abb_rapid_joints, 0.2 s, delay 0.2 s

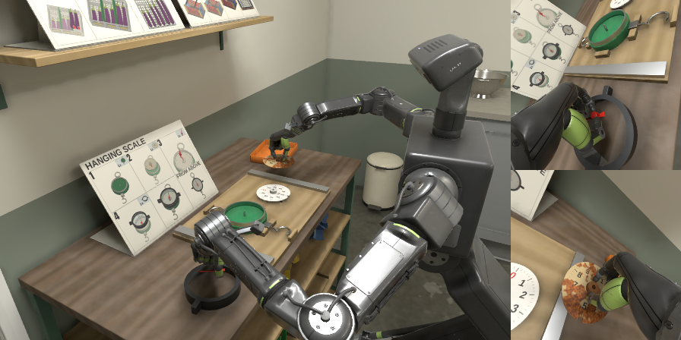R joints 92 59 -93 106 -126 71 -112, 550 -299 918, 4 -2 -100, 97 -25 4, 10, tips 15 30 124, 15 66 125, 7 44 65, -10 42 58, -22 41 53. L joints 45 60 -39 97 85 -70 -26, 493 299 862, -2 3 -100, -65 76 3, 2, tips 18 -34 105, 18 -59 108, 6 -44 67, -10 -41 60, -21 -41 54. Torso joints 357. Base. Camera 89 935 1521, 37 -81 -45, -91 -40 -2
T_ROB_R: MoveAbsJ [91.7,59.4,-93.2,105.7,-126.0,70.6,-112.3], vmax, fine, tool0;
T_ROB_R: g_MoveTo 9.9;
T_ROB_R: Set_thumb [15.2,30.4,124.5];
T_ROB_R: Set_index [15.1,66.1,125.3];
T_ROB_R: Set_middle [6.9,44.5,65.0];
T_ROB_R: Set_ring [-10.0,42.3,57.8];
T_ROB_R: Set_little [-21.6,41.1,52.8];
T_ROB_L: MoveAbsJ [45.2,60.4,-39.2,97.2,84.8,-69.7,-25.7], vmax, fine, tool0;
T_ROB_L: g_MoveTo 2.4;
T_ROB_L: Set_thumb [18.1,-34.0,105.5];
T_ROB_L: Set_index [18.2,-58.6,107.9];
T_ROB_L: Set_middle [6.4,-44.3,66.8];
T_ROB_L: Set_ring [-10.0,-41.3,60.0];
T_ROB_L: Set_little [-21.2,-40.7,54.2];
Set_torso [357.0];
Set_base [0.0,0.0,0.0];

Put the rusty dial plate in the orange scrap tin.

T_ROB_R: MoveAbsJ [90.0,64.8,-92.4,94.9,-123.3,63.3,-123.1], vmax, fine, tool0;
T_ROB_R: g_MoveTo 0.0;
T_ROB_R: Set_thumb [15.4,37.0,122.6];
T_ROB_R: Set_index [16.1,58.6,123.3];
T_ROB_R: Set_middle [6.8,44.6,65.1];
T_ROB_R: Set_ring [-10.3,41.7,58.0];
T_ROB_R: Set_little [-21.3,41.2,52.9];
T_ROB_L: MoveAbsJ [45.2,60.3,-39.2,97.1,84.8,-69.7,-25.8], vmax, fine, tool0;
T_ROB_L: g_MoveTo 0.0;
T_ROB_L: Set_thumb [18.0,-34.9,104.7];
T_ROB_L: Set_index [18.5,-54.7,105.9];
T_ROB_L: Set_middle [6.4,-43.9,67.4];
T_ROB_L: Set_ring [-10.1,-41.7,59.4];
T_ROB_L: Set_little [-20.7,-40.8,54.1];
